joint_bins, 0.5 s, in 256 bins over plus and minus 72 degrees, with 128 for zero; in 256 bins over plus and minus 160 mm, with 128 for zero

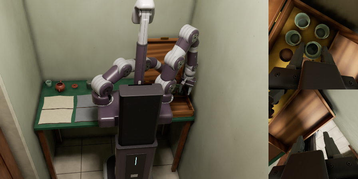R joints 58 15 3 147 0 16 -28, 181 -382 211, -1 1 -100, -50 -87 -1, 51. L joints -60 62 26 44 16 21 -26, 360 -365 84, 15 -45 -88, -95 -31 0, 44. Torso joints 740. Base. Camera -1055 196 1350, 74 -13 -66, -13 -99 6

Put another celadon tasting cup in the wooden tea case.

128 128 128 128 128 128 128 139 128 130 128 127 128 128 128 112 128 128 128 128
